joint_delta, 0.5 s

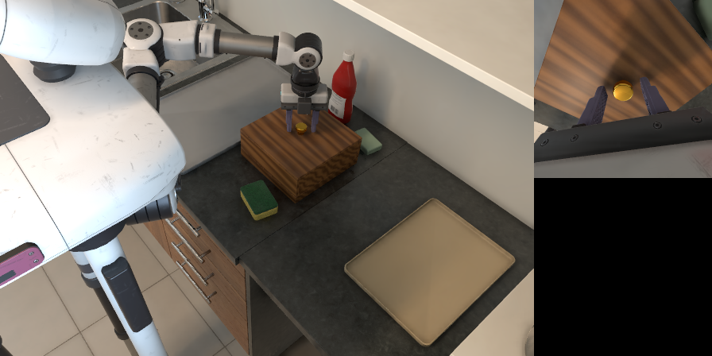R joints -64 104 91 107 76 85 88, 711 79 118, -1 -1 -100, 76 -64 0, 52. Torso joints 636. Base. Camera 52 -574 951, 43 51 -75, 77 -63 1

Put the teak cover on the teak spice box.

R494551427511430547477500
